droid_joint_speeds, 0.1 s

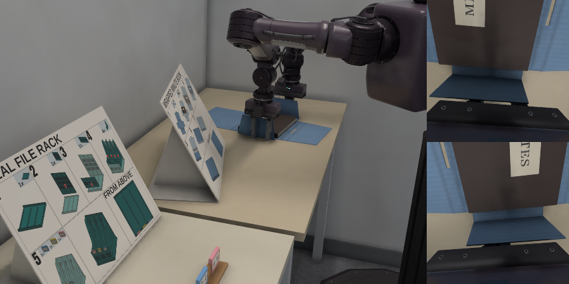R joints 91 -5 -122 45 -67 22 25, 598 -23 15, 0 -1 -100, 87 49 0, 2. L joints 96 44 -117 102 -67 -1 86, 459 220 13, -1 1 -100, -87 -50 0, 40. Torso joints 649. Base. Camera -880 1313 650, 77 -52 -36, -55 -84 3

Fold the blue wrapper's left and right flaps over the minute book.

[0.05, 0.02, 0.04, 0.07, -0.04, -0.01, 0.03, 0.95, 0.03, -0.02, 0.04, 0.00, -0.05, 0.03, 0.03, 0.64, 0.000, 0.000, 0.000, 0.00]
